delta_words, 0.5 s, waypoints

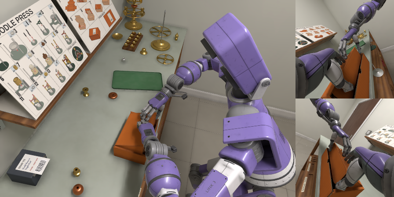R 90 887 770, -29 91 -30, -64 -42 -65, 76, tips 16 2 124, 21 93 125, 4 92 125, -13 92 121. L 64 884 665, -11 91 41, 23 42 -88, 74, tips 15 -2 124, 21 -92 125, 4 -91 125, -13 -92 122. Base. Camera 1000, 6 69 72, 100 -8 0

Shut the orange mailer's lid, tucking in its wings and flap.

R right 9 down 2 near 9 tipaway 3 cw 5 tipright 3 close 18t494505500i501493501m500500500r500500500 L right 8 down 5 near 20 tipnear 5 ccw 5 tipright 2 close 2t499499500i500501500m500500500r500500500 B500500500
